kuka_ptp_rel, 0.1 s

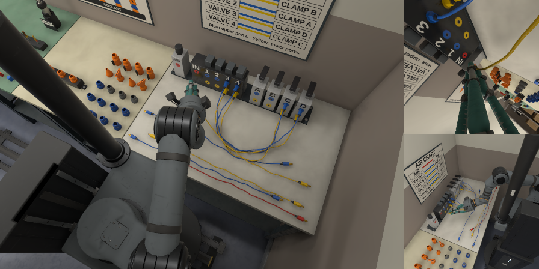R joints 6 -115 72 97 8 -65 110, -33 565 120, -43 81 -41, 18 -36 -91, 15. Torso joints 877. Base. Camera 304 59 979, -22 35 -91, 90 43 -5

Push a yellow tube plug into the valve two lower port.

PTP_REL {A1 -0.23, A2 -1.36, A3 0.45, A4 -1.23, A5 6.13, A6 0.96, A7 -2.03}
GRIP(0.0)
